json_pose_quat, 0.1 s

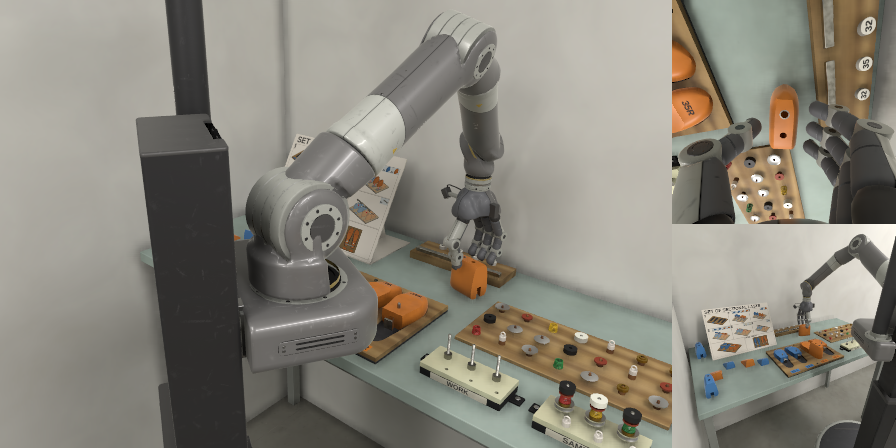R 581 349 97, 0 0 -100, 96 28 0, 61, tips 0 -43 176, 30 41 178, 0 41 178, -30 40 178. Base. Camera -142 -762 709, 30 87 -38, 95 -32 1
{"arm": {"position": [0.581, 0.349, 0.097], "rotation": [0.001, -0.602, -0.799, 0.000], "gripper": 0.061, "thumb": [0.000, -0.043, 0.176], "index": [0.030, 0.041, 0.178], "middle": [0.000, 0.041, 0.178], "ring": [-0.030, 0.040, 0.178]}, "base": [0.000, 0.000, 0.000]}

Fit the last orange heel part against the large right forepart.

{"arm": {"position": [0.581, 0.349, 0.070], "rotation": [0.001, -0.602, -0.799, -0.001], "gripper": 0.056, "thumb": [0.000, -0.039, 0.176], "index": [0.030, 0.037, 0.178], "middle": [0.000, 0.037, 0.178], "ring": [-0.030, 0.036, 0.178]}}
